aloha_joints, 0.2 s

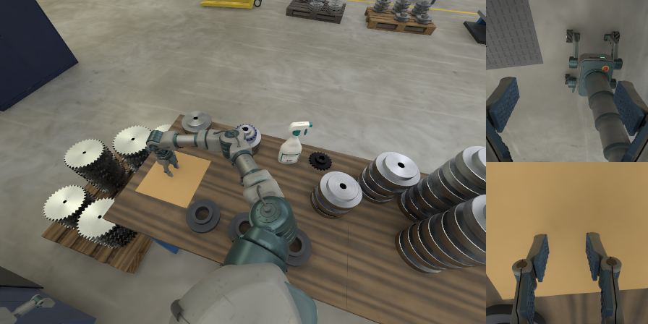R joints 68 47 -75 71 -103 84 -162, 566 -369 48, -1 0 -100, 7 -100 0, 40. L joints 127 42 -131 107 112 -70 51, 466 229 228, 0 0 -100, 0 -100 0, 96. Torso joints 473. Base. Head -63 55. Camera 23 -65 866, 26 -51 -82, -89 -46 0
[2.212, 0.740, -2.285, 1.867, 1.958, -1.218, 0.888, 1.00, 1.191, 0.817, -1.317, 1.233, -1.803, 1.459, -2.819, 0.42, 0.473, 0.000, 0.000, 0.000, -1.092, 0.961]

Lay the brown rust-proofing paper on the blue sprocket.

[2.213, 0.740, -2.285, 1.867, 1.958, -1.218, 0.888, 1.00, 1.187, 0.816, -1.318, 1.233, -1.805, 1.454, -2.818, 0.42, 0.473, 0.000, 0.000, 0.000, -1.091, 0.960]
